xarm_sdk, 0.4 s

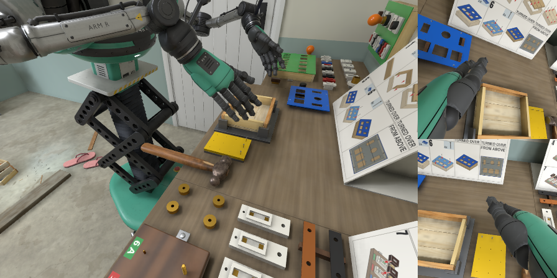R 461 -131 958, -8 51 -86, 96 -19 -20, 20, tips 56 104 74, 26 141 101, 5 137 116, -15 131 110, -40 123 85. L 485 148 969, -7 -89 -45, -87 -16 46, 19, tips 55 -104 74, 27 -143 97, 3 -133 119, -18 -123 115, -40 -122 87. Base. Camera 615 -569 1185, -32 72 -62, 92 39 -2
right.set_servo_cartesian([461.0, -130.7, 958.1, -167.1, -28.1, 72.7])
right.set_gripper_position(179)
right.move_thumb(56.0, 103.6, 74.4)
right.move_index(26.5, 140.6, 100.7)
right.move_middle(5.1, 137.1, 116.2)
right.move_ring(-14.9, 131.1, 110.0)
right.move_little(-39.7, 123.0, 85.4)
left.set_servo_cartesian([484.6, 148.3, 969.4, 134.7, -49.7, -41.7])
left.set_gripper_position(169)
left.move_thumb(55.4, -103.9, 73.9)
left.move_index(26.8, -143.4, 96.6)
left.move_middle(3.3, -132.8, 118.7)
left.move_ring(-17.7, -122.9, 115.2)
left.move_little(-39.9, -121.7, 86.9)
base.move(0.0, 0.0, 0.0)

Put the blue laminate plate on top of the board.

right.set_servo_cartesian([464.8, -149.2, 947.9, -175.4, -13.5, 83.4])
right.set_gripper_position(180)
right.move_thumb(56.2, 103.4, 74.7)
right.move_index(26.4, 142.2, 98.2)
right.move_middle(5.1, 137.3, 116.5)
right.move_ring(-15.4, 130.8, 109.8)
right.move_little(-40.2, 123.5, 84.3)
left.set_servo_cartesian([495.9, 156.8, 963.5, 147.3, -45.0, -54.7])
left.set_gripper_position(171)
left.move_thumb(55.3, -103.6, 74.4)
left.move_index(26.8, -142.9, 96.8)
left.move_middle(3.3, -132.7, 118.7)
left.move_ring(-17.7, -122.7, 115.2)
left.move_little(-39.6, -123.0, 84.7)
